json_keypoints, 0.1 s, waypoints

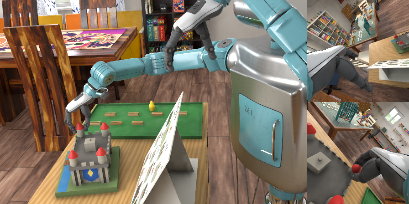R 612 -407 131, 4 2 -100, 94 -33 4, 21, tips 15 26 124, 24 63 126, 6 61 125. L 433 99 475, 0 0 -100, -100 0 0, 96, tips 15 12 123, 21 -106 124, 4 -106 125. Base. Camera 859 812 734, -38 -84 -40, -89 44 -8
{"right": {"points": [607.1, -408.7, 251.2, 593.1, -399.7, 130.7, 631.7, -413.4, 132.1], "thumb": [14.7, 25.9, 124.3], "index": [24.3, 62.7, 126.1], "middle": [6.2, 61.1, 125.2]}, "left": {"points": [433.5, 98.4, 594.6, 375.3, 98.5, 474.7, 491.3, 98.5, 474.5], "thumb": [15.2, 12.0, 123.1], "index": [21.2, -105.7, 124.2], "middle": [4.1, -106.2, 125.3]}, "base": [0.0, 0.0, 0.000]}

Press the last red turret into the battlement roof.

{"right": {"points": [607.2, -408.8, 246.0, 600.2, -402.1, 125.7, 624.9, -410.9, 126.7], "thumb": [15.6, 33.8, 122.6], "index": [23.1, 56.6, 123.9], "middle": [5.9, 57.6, 123.7]}, "left": {"points": [433.4, 98.5, 594.9, 375.4, 98.5, 474.9, 491.4, 98.5, 474.9]}, "base": [-0.1, -0.2, 0.000]}
